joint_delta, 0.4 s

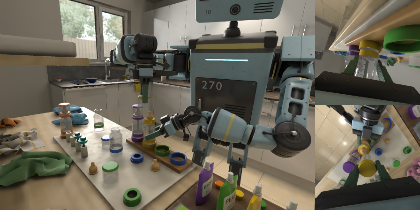R joints 104 58 -77 125 96 -100 114, 374 -250 237, 2 0 -100, 72 69 1, 47. L joints 59 3 -83 100 22 -44 27, 350 -234 75, 29 -81 -51, 94 33 1, 50. Torso joints 491. Base. Camera 907 128 380, -83 -49 -25, -51 86 3

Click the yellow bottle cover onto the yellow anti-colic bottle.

R488496499549501509525491 L500500500501500499500490 B500500500
